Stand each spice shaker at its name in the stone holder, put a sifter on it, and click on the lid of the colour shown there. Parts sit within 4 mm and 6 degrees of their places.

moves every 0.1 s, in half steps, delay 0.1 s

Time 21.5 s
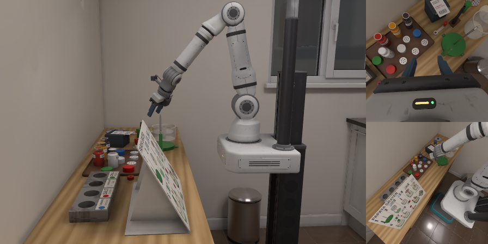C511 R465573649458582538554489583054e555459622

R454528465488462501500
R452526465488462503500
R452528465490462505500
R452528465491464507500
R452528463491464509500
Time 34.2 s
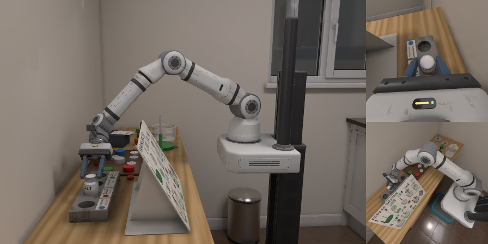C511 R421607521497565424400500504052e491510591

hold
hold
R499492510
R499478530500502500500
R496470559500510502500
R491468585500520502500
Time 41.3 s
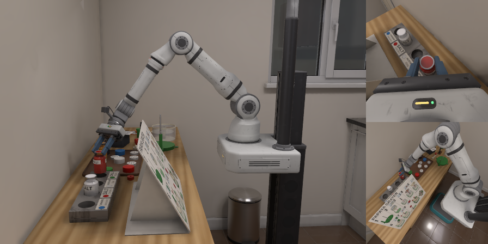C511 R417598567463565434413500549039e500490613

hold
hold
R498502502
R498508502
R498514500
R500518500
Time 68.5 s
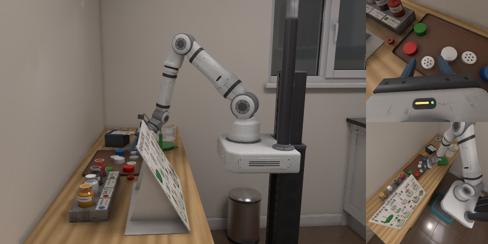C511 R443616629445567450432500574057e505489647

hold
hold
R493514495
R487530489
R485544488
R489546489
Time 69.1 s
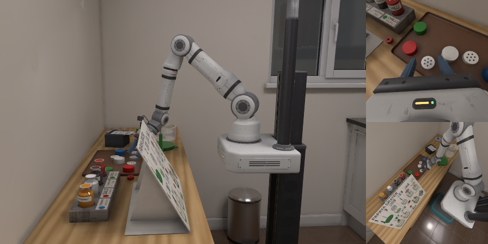C511 R442619628445567450432500574057e502492647

R495540494
R498528496
R498514498
R500504500
hold
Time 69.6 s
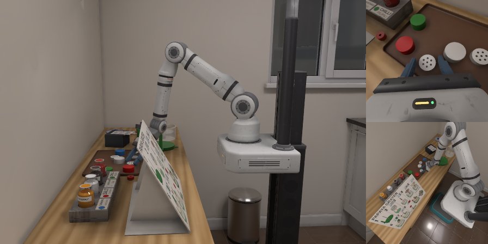C511 R440628626445567450432500574057e496499648

hold
R500500500500500500460
R500500500500500500460
R500500500500500500460
R500500500500500500460
R500500500500500500490
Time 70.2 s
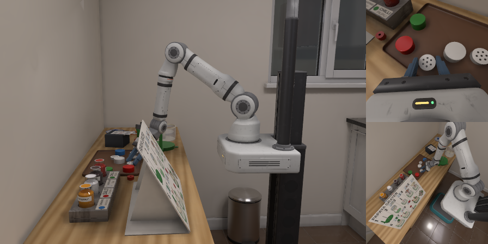C511 R440628626445567450432500574044e496499648

R500500500500500500490
R500496500500500500490
R500476500
R500452498
R499424490500496500500
R498408478500492500500
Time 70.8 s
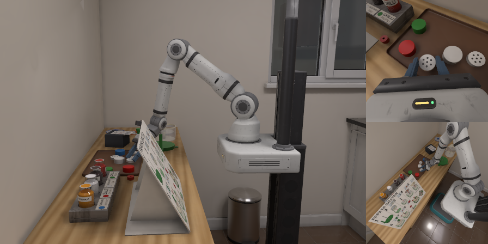C511 R440622626445567450432500574044e499496647

R492402461500488500500
R488408445500486500500
R481418430500486500500
R479432418500484500500
R476444408500482500500
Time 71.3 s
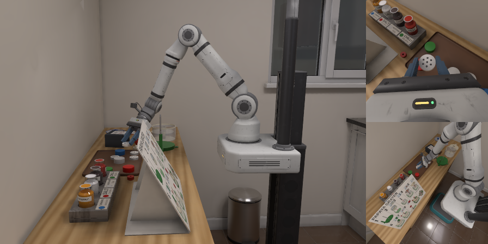C511 R437599613451567445425500566044e511480637

R474454402498482500500
R473462398498482500500
R475466398500482500500
R475466398500482500500
R473466398500482500500
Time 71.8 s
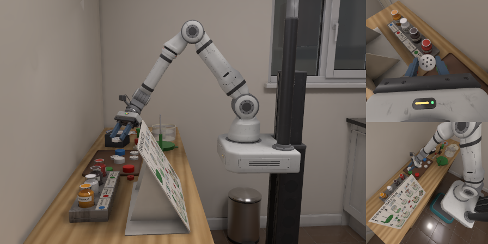C511 R430588588461568438415500553044e513477624

R473468396498484500500
R473468396498484500500
R473476396500484500500
R473488396500484500500
R474518402500486500500
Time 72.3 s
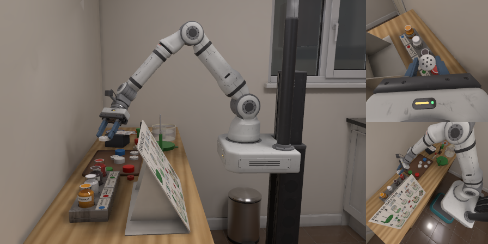C511 R424581561471568432408500540044e511479613

R477544414498486500500
R486570439498488500500
R493582467498492500500
R499572488500496502500
R500550496
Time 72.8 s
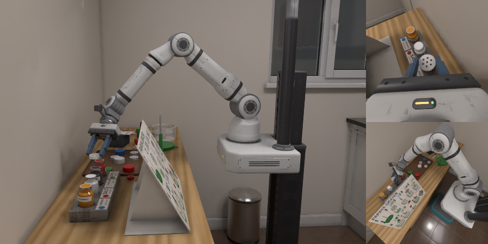C511 R420596544478567429405501530044e500492603

R502526500
hold
R500502502
hold
hold
R500500500
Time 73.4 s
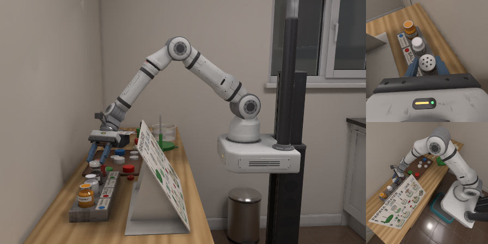C511 R420601544477567430405500530044e497496602

hold
R500500500
hold
R500500500
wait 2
R500506500
R498512502
R498516502
R500514500
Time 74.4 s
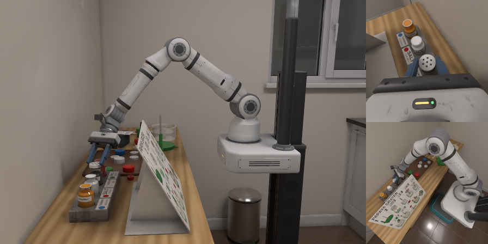C511 R419602544477567430405500530044e496497602

R502516500
R502516500
R500512500
hold
R500502500
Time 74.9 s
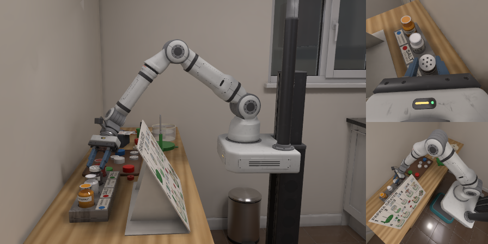C511 R419606544477567429405500530044e495499602

hold
R500502500500500500510
R500502500500500500509
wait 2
R500496502
R504484516
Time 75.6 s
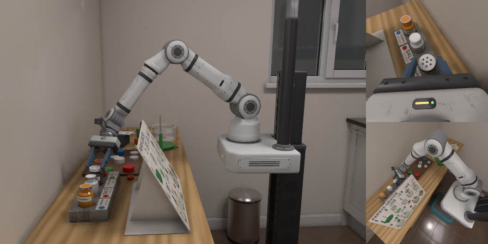C511 R419606544478567429405500530053e495499602

R508470537500502500500
R511464567500506500500
R509470592500510500500
R505486606500514500500
R501498610500516500500
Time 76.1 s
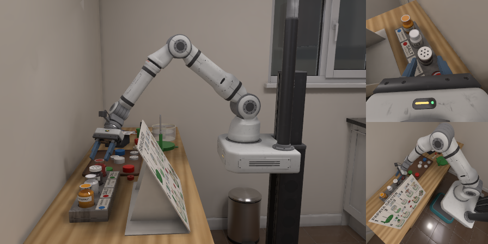C511 R421600556475567430406500534053e498492608

R500510613500518500500
R498514613498520500500
R496520613498520500500
R495520611500520500500
R495520611500522500500
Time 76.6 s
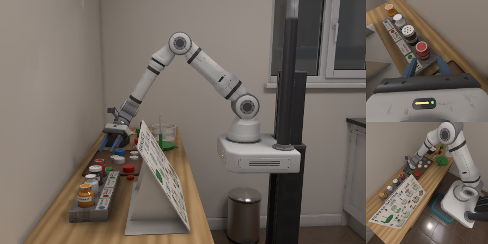C511 R421602585464566435413500549053e499490623

R498520613500522500500
R498522613500522500500
R496522613500522500500
R495520611500522500500
R496520613500520500500
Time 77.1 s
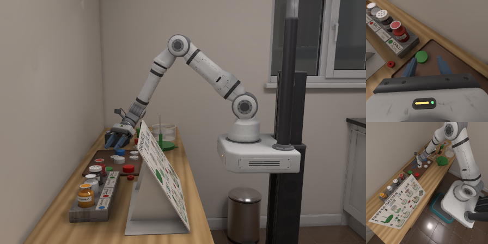C511 R419607614452566442423500564053e499492637

R498522613500518500500
R498522613500516500500
R497522607502514500500
R498522597502512500500
R499522572
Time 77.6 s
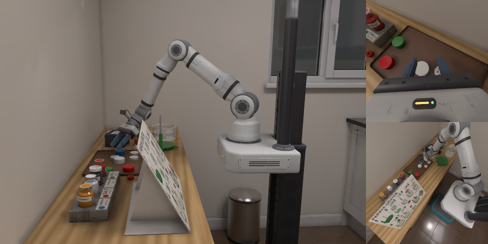C511 R419613643444566450434500575053e500497652

R501520546
R500512522
hold
R500500500
hold
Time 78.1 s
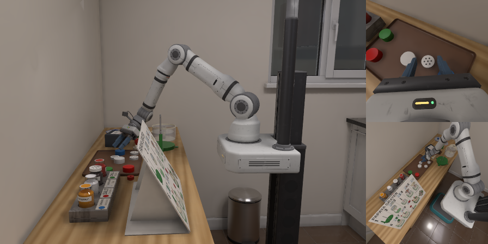C511 R419617654442566452436500577053e499501659

R500502500
hold
hold
hold
R491512495
R485526488
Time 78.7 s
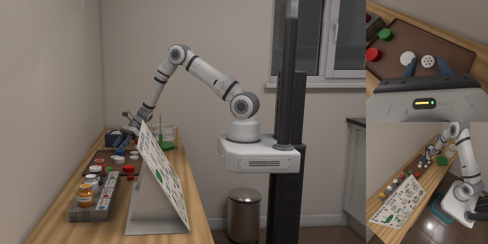C511 R418617654442566452436500577053e499501659

R482542486
R485544489
R491538493
R498526496
R500514500
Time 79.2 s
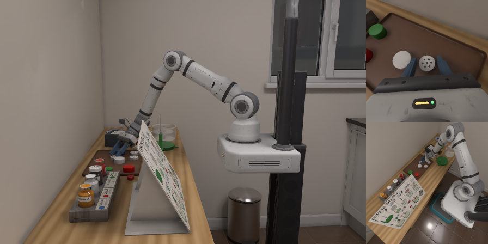C511 R415627651442566452436500577053e494509659

hold
hold
hold
R502500500500500500460
R502500500500500500460
R500498500500500500460
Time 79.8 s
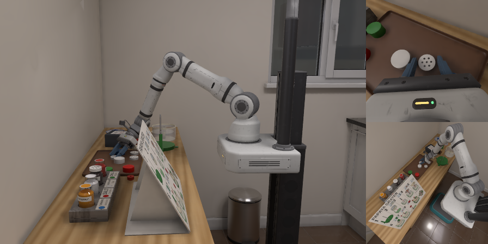C511 R415628652442566452436500577053e493510659

R500498500500500500460
R500498500500500500490
R500500500500500500490
R500496498500500500490
R500480496
R501458490
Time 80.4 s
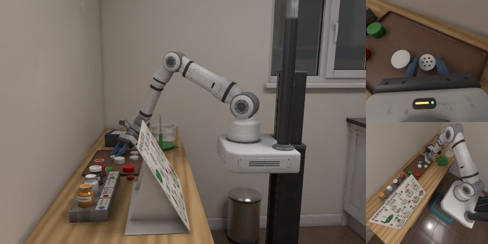C511 R415628651442566452436500577044e494510659

R501438468500496500500
R504430441500492500500
R502436419500490500500
R505448407498488500500
R504460399498486500500
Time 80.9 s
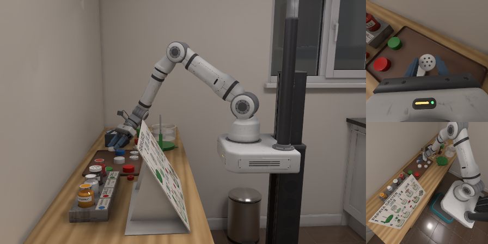C511 R415613639445566450432500574044e498499651

R503466395500484500500
R503470393500484500500
R505474393500484500500
R503474393500484500500
R503474393500484500500
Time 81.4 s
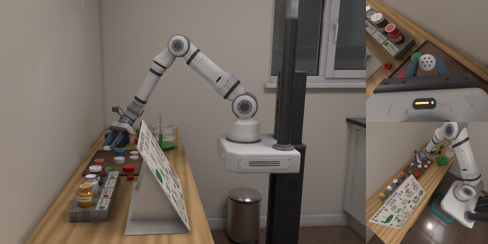C511 R416605612452566443423500564044e499492637

R503472393498484500500
R505474393498486500500
R503476393500486500500
R503480393500488500500
R502488399500490500500
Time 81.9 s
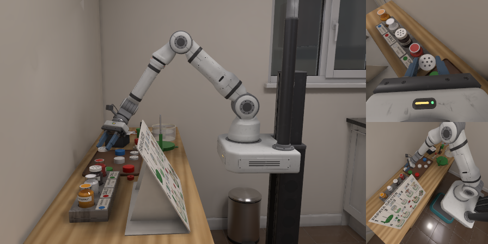C511 R417598584460566437416500554044e501488623

R503498409498492500500
R502512438
R501522466500498500500
R501518490
R502508498
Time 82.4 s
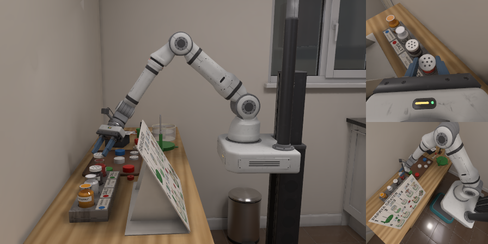C511 R417600567463566435413500549044e499490613

R502502500
hold
hold
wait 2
R498506500
R496512500
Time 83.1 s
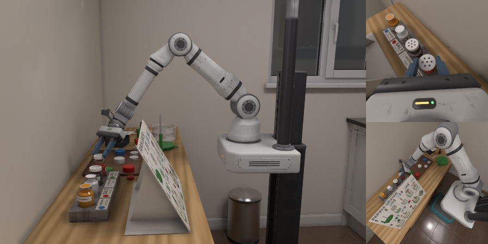C511 R418601567463566435413500549044e499491613

R498516502
R500516502
R502518500
R500516500
R500510500
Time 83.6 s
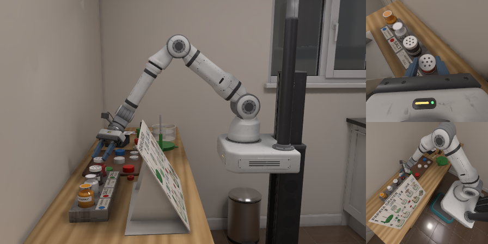C511 R417605567463566435413500549044e497493612

hold
hold
R500502500500500500513
hold
hold
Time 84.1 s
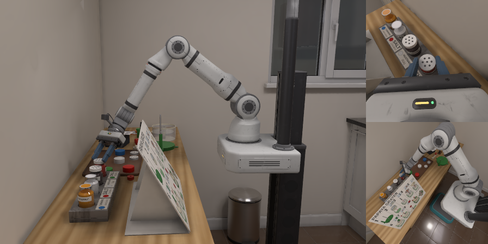C511 R417606567463566435413500549046e496494612

hold
R505492508
R512476523
R523466548500506500500
R534466575502516498500
